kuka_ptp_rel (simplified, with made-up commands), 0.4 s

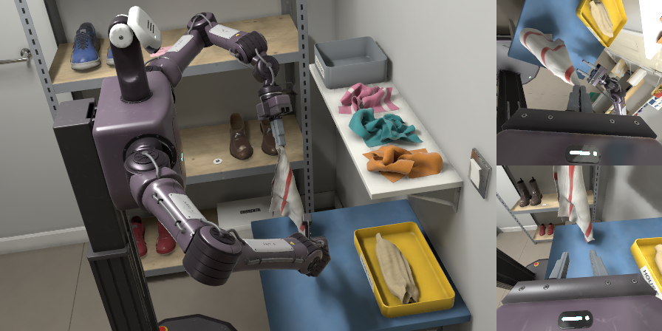R joints 88 69 -123 106 -18 38 -136, 422 -148 121, 0 86 -51, 100 0 1, 40. L joints 108 57 -92 125 -55 24 19, 411 40 331, 5 -62 -78, 46 -68 57, 2. Torso joints 762. Base. Camera 240 -1318 1207, 4 82 -57, 99 -12 -9

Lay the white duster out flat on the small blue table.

R: PTP_REL {A1 -3.82, A2 -1.14, A3 1.18, A4 -2.41, A5 5.28, A6 3.73, A7 1.09}
R: GRIP(36.7)
L: PTP_REL {A1 -2.75, A2 0.93, A3 1.73, A4 -2.41, A5 0.41, A6 3.17, A7 12.77}
L: GRIP(0.0)
